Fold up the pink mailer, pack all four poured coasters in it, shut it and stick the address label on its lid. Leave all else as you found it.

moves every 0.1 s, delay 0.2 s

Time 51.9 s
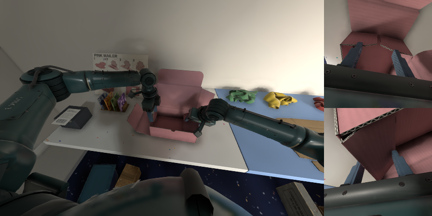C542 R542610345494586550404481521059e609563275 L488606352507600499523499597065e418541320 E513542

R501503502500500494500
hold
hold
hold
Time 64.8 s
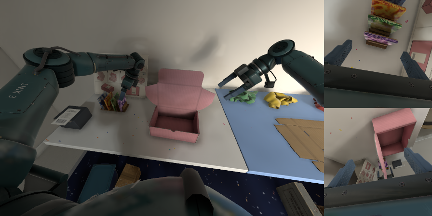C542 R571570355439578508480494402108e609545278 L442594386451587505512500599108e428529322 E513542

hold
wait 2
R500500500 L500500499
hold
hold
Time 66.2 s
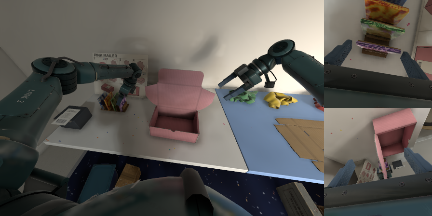C542 R571570355439579509479495402108e610545278 L434606387448585507514500599108e426535322 E513542

L498503500500500500500
L500500500
hold
L501500500500500500476
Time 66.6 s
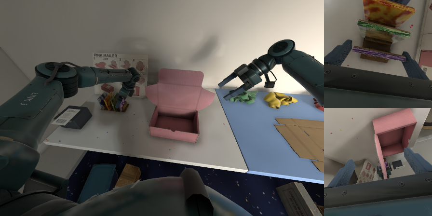C542 R571570355439579509479495402108e610545278 L432609387448585507514500599108e426538322 E513542

hold
hold
hold
hold
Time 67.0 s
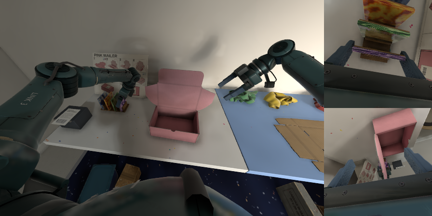C542 R571570355439579509479495402108e610545278 L432609387448585507514500599094e426538322 E513542

hold
L500499500
L500493500500500500490
L499485500
L499473500
L500463499e495478496
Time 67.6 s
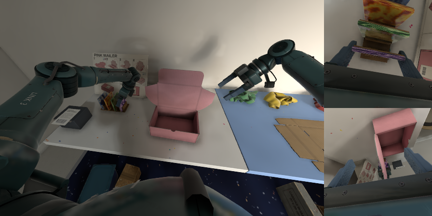C542 R571570355439579509479495402108e610545278 L432608387448585507514500599090e425537322 E513542

L504458496501497499500
L509460490502494497500
L516474482504490494500
L522488477506486492500
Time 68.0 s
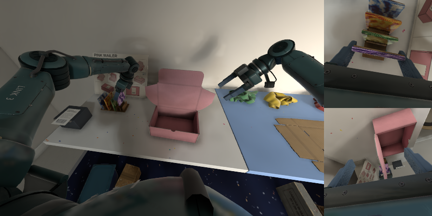C542 R571570355439579509479495402108e610545278 L433594387448585507512499599090e423529321 E513542

L525495474507484491500
L526496474507484490500e489495495
L526497474506484490500e490493494
L526496474506484490500
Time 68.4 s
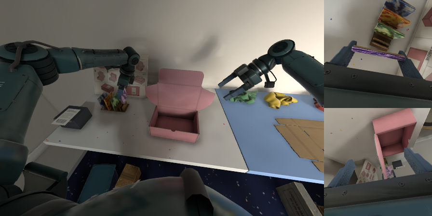C542 R571570355439579509479495402108e610545278 L442587378457590506493490599090e418525318 E513542

L526496475506484490500
L527497475506484490500
L527498477506484491500
L528499478506484491500
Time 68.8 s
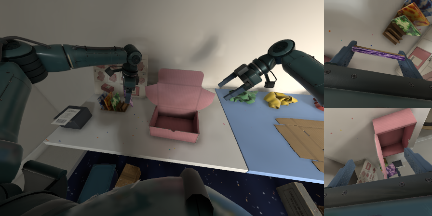C542 R571570355439579509479495402108e610545278 L453585367469595506468484593090e414523316 E513542

L530500480507484490500
L531500482507485490500e501497500
L531501483506485490500e504497501
L532502485506484490500e507499503
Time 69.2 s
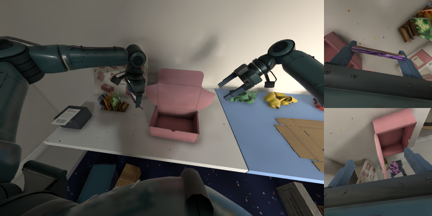C542 R571570355439579509479495402108e610545278 L465585358480598509445481581090e412523315 E513542

L534504487507484490500e508501504
L535504489507484490500e513501506
L536505490507484490500e516502507
L537506492506484490500e517501507
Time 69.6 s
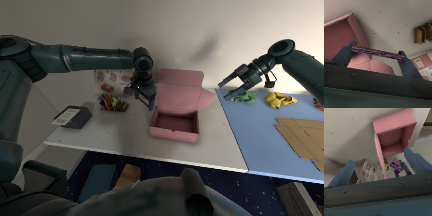C542 R571570355439579509479495402108e610545278 L479586351491598516425483564090e415522316 E513542

L537507493506485490500
L537508495507485490500
L538510495507484490500
L537514496506485490500
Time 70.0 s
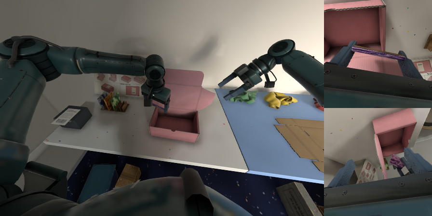C542 R571570355439579509479495402108e610545278 L495588348500597524410489543090e423523320 E513542

L530527502505488492500e523513507
L521542507504492494500e520520506
L512548510502496497500
L505546510
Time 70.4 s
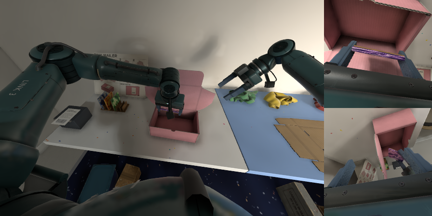C542 R571570355439579509479495402108e609545278 L510595347506594533403498522090e434527323 E513542

L501536506
L499526499
L498519494
L498518491
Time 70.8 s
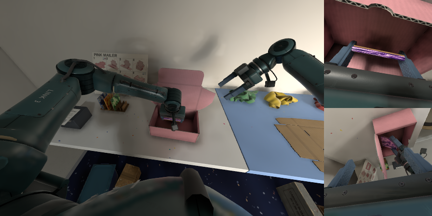C542 R571569355439579509479495402108e610544278 L513614350506593535402500519090e440537325 E513542

L497523491498500500500e502508500
L498523493e503508500
L498516496e501507500
L499509498e500505500
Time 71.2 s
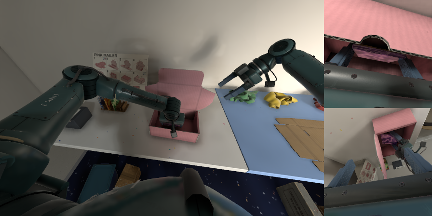C542 R571570355439579509479495402108e610545278 L513621348507593537402500519090e440541325 E513542

Re501496499 Le500505500
hold
hold
L499510498498500500519
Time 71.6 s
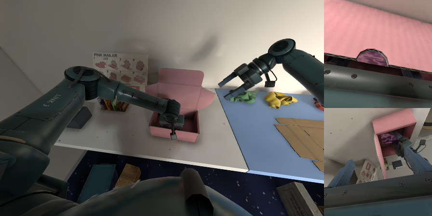C542 R571570355439579509479495402108e610544278 L512623347506593537402499519089e441542325 E513542

hold
L497510499
hold
hold
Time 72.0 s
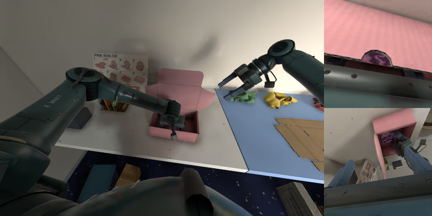C542 R571570355439579509479495402108e610544278 L513623347507593537402499519102e441542325 E513542

hold
L496507499
L496494497
L494477493
L495453489
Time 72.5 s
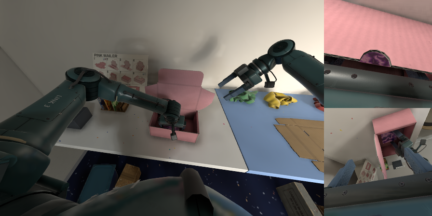C542 R571570355439579509479495402108e610544278 L513623347507593536402499519108e441542325 E513542

L490441486499502501500e483464496
L473446493496509507500
L454457504493517513500
L441468513490521516500
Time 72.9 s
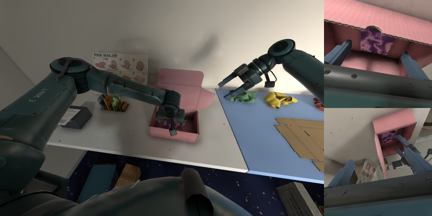C542 R571570355439579509479495402108e610544278 L510606342507593535402500520108e435533324 E513542

L436474517489524518500
L434480521488525520500e469488486
L433484526487527521500e478489488
L435490532485528523500
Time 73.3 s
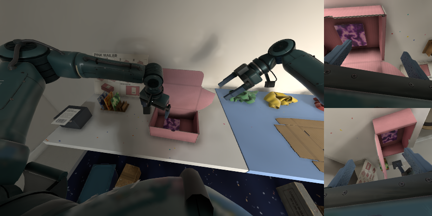C542 R571570355439579509479495402108e610544278 L488591346496597523413485548108e419524318 E513542

L437497537484530524500
L442505543483531525500
L446511547483531525500
L450515550483531525500e530508514
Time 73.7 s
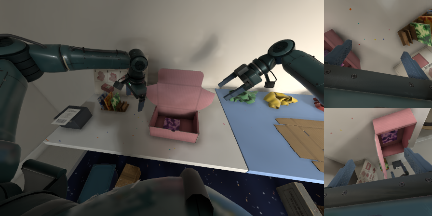C542 R571570355439579509479495402108e610544278 L461587359472596509447477582108e413522315 E513542

L454517550483530525500
L463514542487525521500
L472511532490519515500
L484505518495511509500
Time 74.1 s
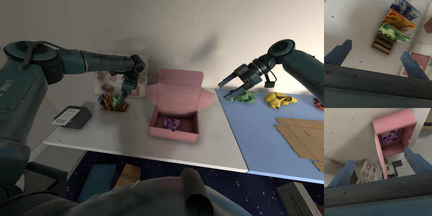C542 R571570355439579509479495402108e610544278 L439593379444583505495490599108e424526321 E513542

hold
hold
hold
hold
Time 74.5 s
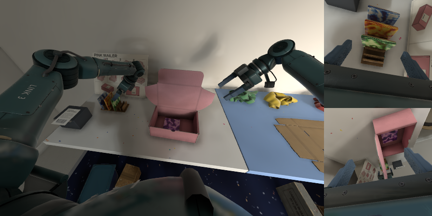C542 R571570355439579509479495402108e610544278 L431595387434574509514500599108e430530323 E513542

hold
L494508501
L489516502500499500500
L483523503
L482525503
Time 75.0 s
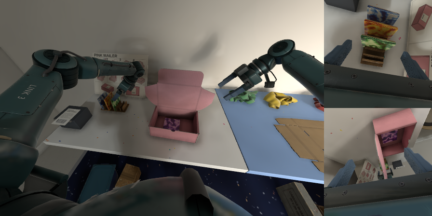C542 R571570355439579509479495402108e610544278 L431596387434574510514500599108e429531323 E513542

L483522502e493517500
L487516502
L492509501
L498503501500500500500
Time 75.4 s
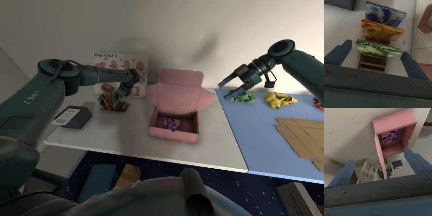C542 R571570355439579509479495402108e610544278 L423606388433574509513500599108e427537323 E513542

hold
hold
hold
hold
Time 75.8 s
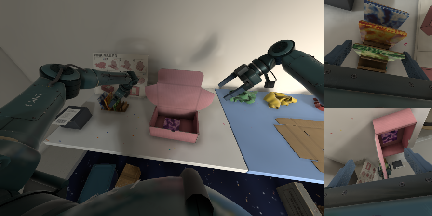C542 R571570355439579509479495402108e610544278 L421609389433574508513500599108e426539322 E513542

L500499500
hold
L500499500
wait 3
L500500500500500500475
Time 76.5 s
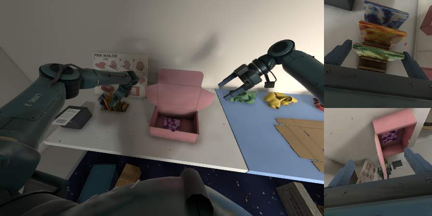C542 R571570355439579509479495402108e610544278 L421608389433574508513500599108e426539322 E513542

hold
hold
hold
hold
hold
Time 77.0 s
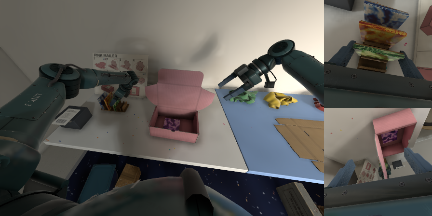C542 R571570355439579509479495402108e610544278 L421608389433574508513500599090e426539322 E513542

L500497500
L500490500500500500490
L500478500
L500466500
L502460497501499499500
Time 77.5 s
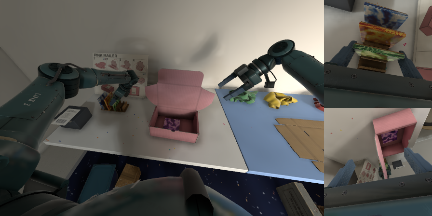C542 R571570355439579509479495402108e610544278 L421607389433574508513500599090e426538322 E513542

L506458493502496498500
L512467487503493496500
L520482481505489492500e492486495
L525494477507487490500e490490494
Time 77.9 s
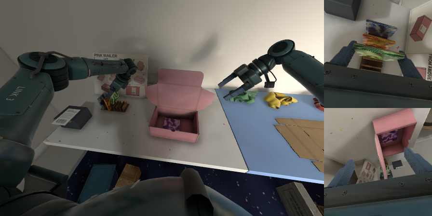C542 R571570355439579509479495402108e610544278 L423591387435575508510498599090e422530321 E513542

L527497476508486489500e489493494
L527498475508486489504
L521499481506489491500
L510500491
